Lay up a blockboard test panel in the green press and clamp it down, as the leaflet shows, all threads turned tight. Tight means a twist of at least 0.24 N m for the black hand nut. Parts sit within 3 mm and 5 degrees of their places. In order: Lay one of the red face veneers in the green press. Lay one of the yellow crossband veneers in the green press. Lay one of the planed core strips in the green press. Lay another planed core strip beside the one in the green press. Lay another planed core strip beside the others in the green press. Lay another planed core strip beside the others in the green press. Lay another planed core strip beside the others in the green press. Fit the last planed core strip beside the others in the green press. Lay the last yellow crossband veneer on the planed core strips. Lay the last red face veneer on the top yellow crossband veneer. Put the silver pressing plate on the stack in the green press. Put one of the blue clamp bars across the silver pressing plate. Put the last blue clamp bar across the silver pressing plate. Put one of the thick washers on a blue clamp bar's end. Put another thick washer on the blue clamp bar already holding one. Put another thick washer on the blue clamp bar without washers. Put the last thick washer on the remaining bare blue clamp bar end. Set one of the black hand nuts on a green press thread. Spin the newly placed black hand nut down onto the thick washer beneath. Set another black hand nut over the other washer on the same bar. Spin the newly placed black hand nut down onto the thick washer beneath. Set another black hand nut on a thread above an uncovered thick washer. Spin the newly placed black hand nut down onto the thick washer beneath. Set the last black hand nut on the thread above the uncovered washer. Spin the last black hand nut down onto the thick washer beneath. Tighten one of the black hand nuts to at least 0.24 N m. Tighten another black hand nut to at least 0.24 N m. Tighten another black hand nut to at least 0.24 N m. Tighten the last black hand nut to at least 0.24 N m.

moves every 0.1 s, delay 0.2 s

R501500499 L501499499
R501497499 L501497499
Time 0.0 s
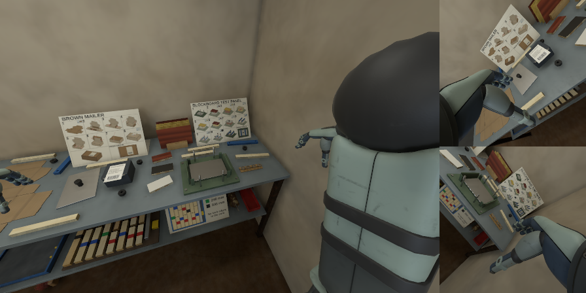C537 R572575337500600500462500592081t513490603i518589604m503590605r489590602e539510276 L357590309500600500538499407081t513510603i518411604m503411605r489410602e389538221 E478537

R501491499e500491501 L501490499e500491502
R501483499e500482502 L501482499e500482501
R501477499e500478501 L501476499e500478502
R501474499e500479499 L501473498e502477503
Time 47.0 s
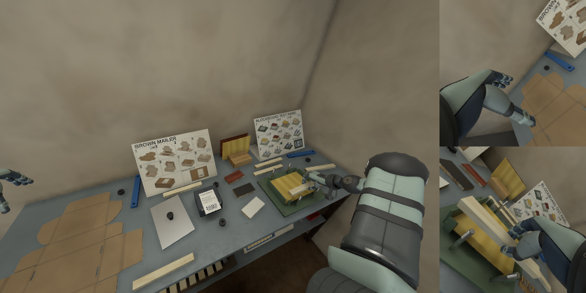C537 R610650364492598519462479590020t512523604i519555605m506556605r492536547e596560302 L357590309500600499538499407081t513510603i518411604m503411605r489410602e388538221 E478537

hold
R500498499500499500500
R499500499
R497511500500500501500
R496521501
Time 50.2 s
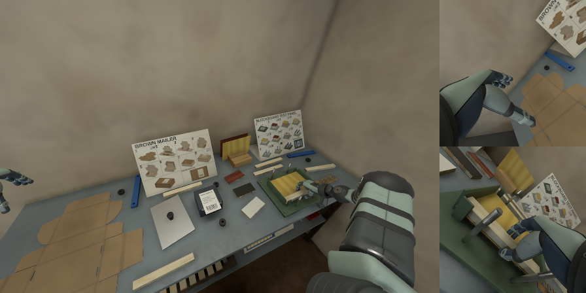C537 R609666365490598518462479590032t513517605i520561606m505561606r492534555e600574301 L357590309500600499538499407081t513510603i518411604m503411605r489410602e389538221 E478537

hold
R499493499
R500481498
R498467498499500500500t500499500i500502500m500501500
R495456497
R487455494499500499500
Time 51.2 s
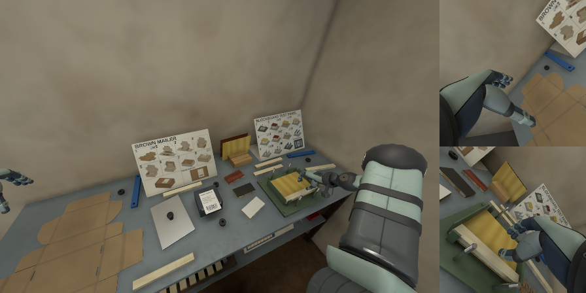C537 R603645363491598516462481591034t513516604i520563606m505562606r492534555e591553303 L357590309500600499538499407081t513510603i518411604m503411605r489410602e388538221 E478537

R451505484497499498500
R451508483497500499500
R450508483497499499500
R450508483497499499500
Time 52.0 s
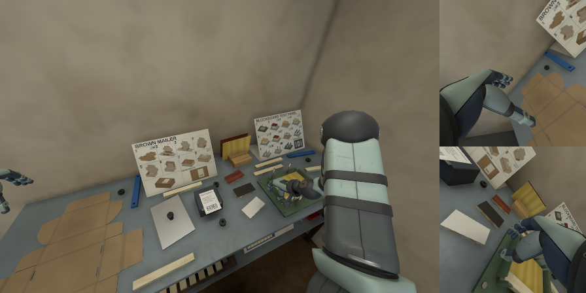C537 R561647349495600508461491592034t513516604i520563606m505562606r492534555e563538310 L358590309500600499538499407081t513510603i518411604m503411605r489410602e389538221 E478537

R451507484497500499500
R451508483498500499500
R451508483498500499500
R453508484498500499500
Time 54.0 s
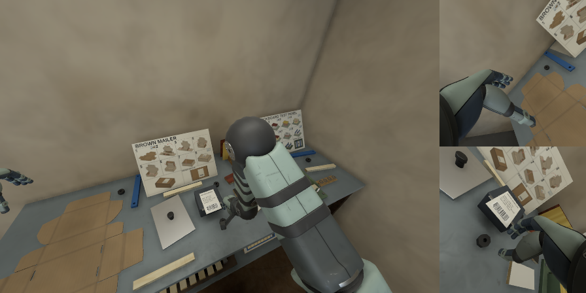C537 R510656332500600500459500591034t513516604i520563606m505562606r492534555e515538302 L358590309500600499538499407081t513510603i518411604m503411605r489410602e389538221 E478537

hold
hold
B497504500
R501500500 B488513500
B477525500
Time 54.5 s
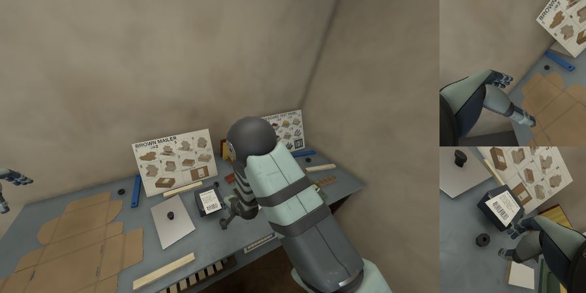C537 R510656332500600500459500591034t513516604i520563606m505562606r492534555e516538302 L358590309500600499538499407081t513510603i518411604m503411605r489410602e389538221 E478537

B470533500
B468535501
B471532501
B478525501
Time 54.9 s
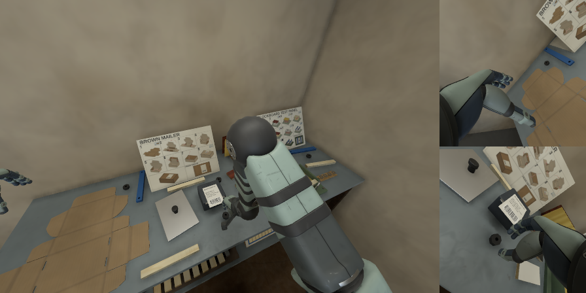C537 R510656331499600500459500591034t513516604i520563606m505562606r492534555e515538300 L358589308500600499538499407081t513510603i518411604m503411605r489410602e388538218 E478537

B489513500
hold
hold
hold
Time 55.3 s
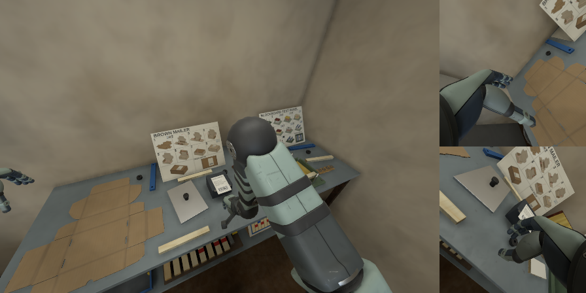C537 R511655334500600501459499591034t513516604i520563606m505562606r492534555e518539306 L359590311501600500538500407081t513510603i518411604m503411605r489410602e391538225 E478537

hold
hold
hold
hold
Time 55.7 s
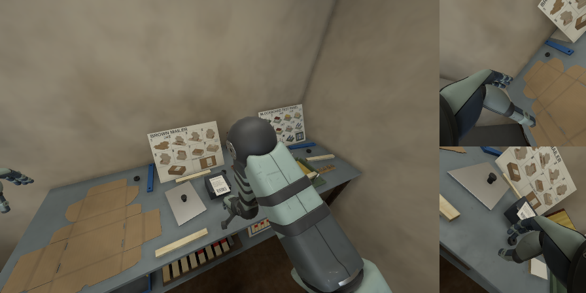C537 R510656331500600500459500591034t513516604i520563606m505562606r492534555e515538301 L358590309500600499538499407081t513510603i518411604m503411605r489410602e388538220 E478537

hold
hold
R492502495e496501498
R480503489e491502496
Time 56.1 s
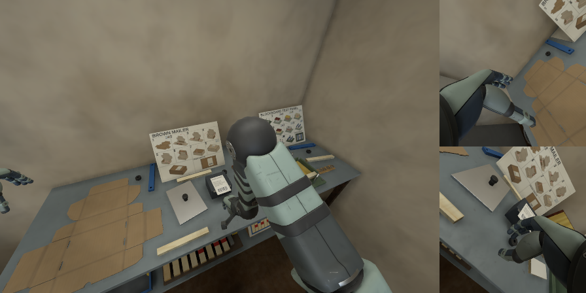C537 R510656332500600500459500591034t513516604i520563606m505562606r492534555e516539303 L358590309501600499538499407081t513510603i518411604m503411605r489410602e390538222 E478537

R468504485e488504495
R459506483500501500500e488508497
R456508482e487512499
R456508482e488516502
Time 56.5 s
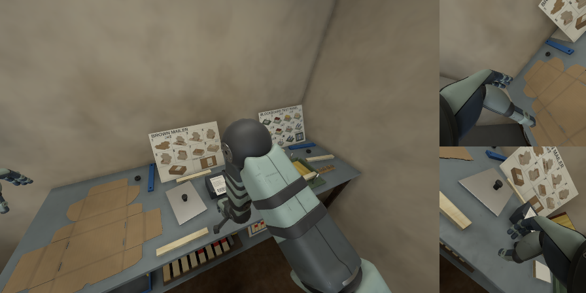C537 R502658328500600500459500591034t513516604i520563606m505562606r492534555e512539301 L358590309500600500538499407081t513510603i518411604m503411605r489410602e389538221 E478537

R456508481501501500500e489521505
R457507481e489524506
R460506482e489525505
R464506484e490524504
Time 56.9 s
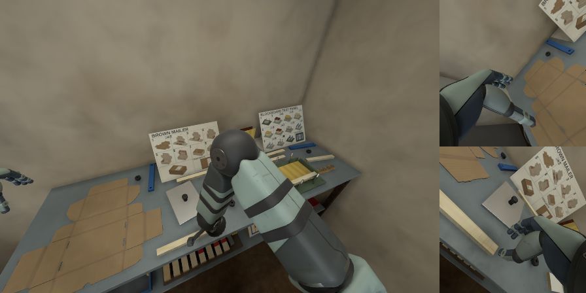C537 R481661320499600500460500592034t513516604i520563606m505562606r492534555e508546301 L358590309500600499538499407081t513510603i518411604m503411605r489410602e390538221 E478537

R475504489500500500500e492519502
R486502493e496512502
R494501496500500500500e499509503
R498501498e502506504
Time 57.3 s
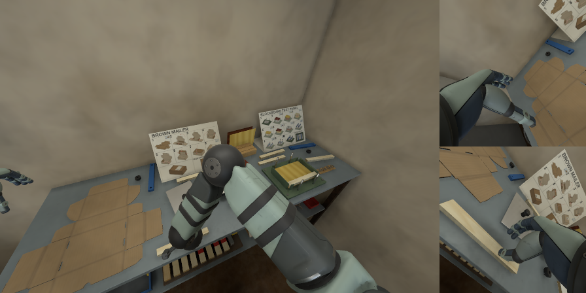C537 R466664314500600500460500592034t513516604i520563606m505562606r492534555e504555303 L358590309500600500538499407081t513510603i518411604m503411605r489410602e390538221 E478537

hold
hold
hold
hold
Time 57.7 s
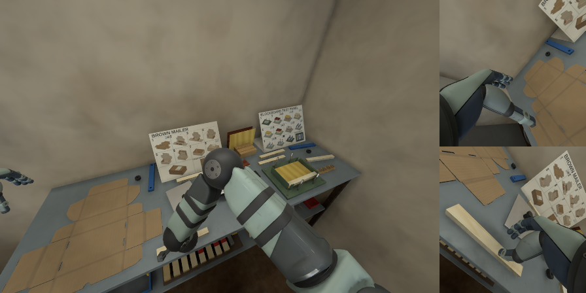C537 R463664313500600500460500592034t513516604i520563606m505562606r492534555e503558304 L358590309500600499538499407081t513510603i518411604m503411605r489410602e390538221 E478537

hold
R500499499
hold
hold
hold
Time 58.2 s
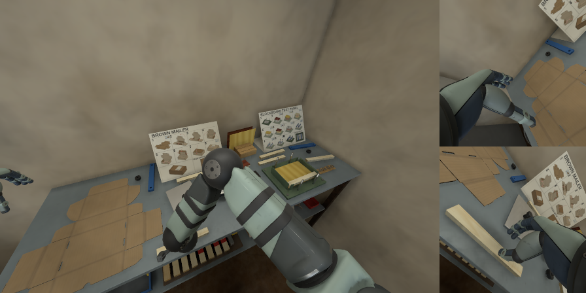C537 R463664313500600500460500592034t513516604i520563606m505562606r492534555e503558304 L358590309500600499538499407081t513510603i518411604m503411605r489410602e390538221 E478537

R500511495500499500500e501516506
R498522491500498500500e499530508
R499524493e499531507
R500519497e503525507
R501511499e503516505
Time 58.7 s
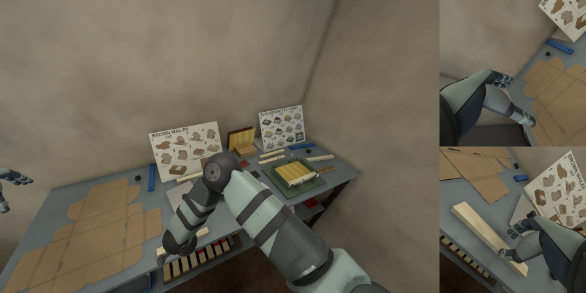C537 R462669311500600500459500591034t513516604i520563606m505562606r492534555e503564306 L358589309500600500538499407081t513510603i518411604m503411605r489410602e390538221 E478537

hold
hold
Rt500502500i500497500m500497500
Rt500506500i500494500m500494500
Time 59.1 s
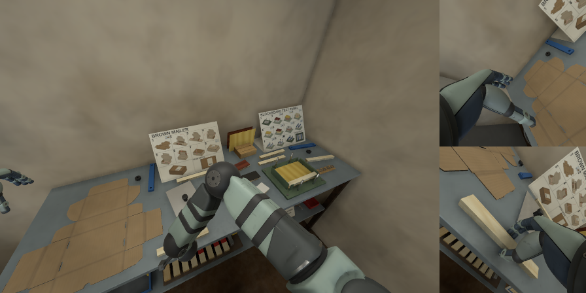C537 R462675310500600500459500591034t513516604i520563606m505562606r492534555e504572307 L358590309500600499538499407081t513510603i518411604m503411605r489410602e390538221 E478537

Rt500509500i500491500m500491500
Ri500494500m500494500
Rt500499500i500494500m500499500
Rt500505498i499497499m500497498
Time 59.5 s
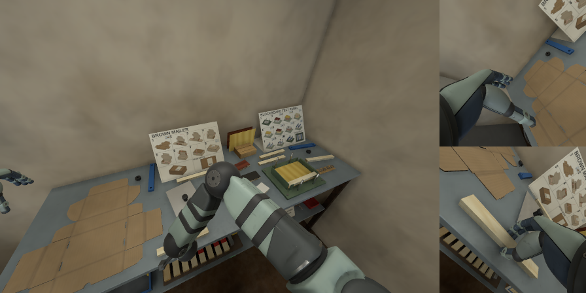C537 R462675310500600500459500591024t513521605i520557606m505557606r492534555e504572307 L358590309500600499538499407081t513510603i518411604m503411605r489410602e390538221 E478537

Rt501514496i499494498m500493497r500500498
Rt502522493i498491497m500490496
Rt502522493i499490497m500490496r500500498
Ri499489497m499489496r500500498
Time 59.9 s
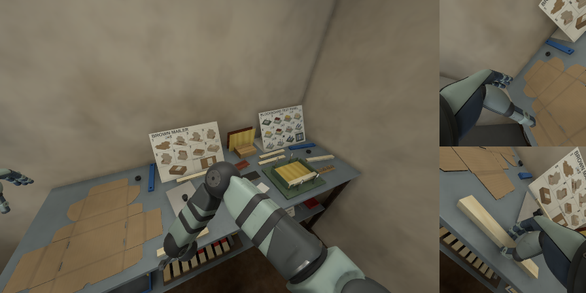C537 R462675310500600500459500591021t512521604i520555606m505555605r492534555e504572307 L358590309500600499538499407081t513510603i518411604m503411605r489410602e390538221 E478537

Rm499489496r500500498
Rr500500498
Rr500500498
R502497499
